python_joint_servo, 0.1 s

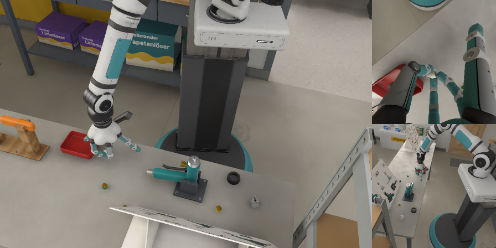R joints 46 60 92 0 27 -35, 441 -397 836, 0 0 -100, 98 -21 0, 15, tips 0 -15 146, 100 -33 140, 9 12 146, -10 12 147, -95 -31 143. Torso joints 820. Base. Camera 1163 -165 1779, -68 3 -73, -1 100 6
arm.servo_j([0.807, 1.050, 1.609, 0.007, 0.478, -0.604])
arm.gripper.move(0.015)
arm.move_thumb(0.000, -0.015, 0.146)
arm.move_index(0.100, -0.033, 0.140)
arm.move_middle(0.009, 0.012, 0.146)
arm.move_ring(-0.010, 0.012, 0.147)
arm.move_little(-0.095, -0.031, 0.143)
torso.move(0.820)
base.move(0.000, 0.000, 0.000)

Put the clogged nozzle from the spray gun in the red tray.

arm.servo_j([0.817, 0.981, 1.638, 0.005, 0.519, -0.403])
arm.gripper.move(0.000)
arm.move_thumb(0.000, -0.009, 0.142)
arm.move_index(0.100, -0.033, 0.139)
arm.move_middle(0.006, 0.008, 0.143)
arm.move_ring(-0.005, 0.007, 0.142)
arm.move_little(-0.101, -0.033, 0.139)
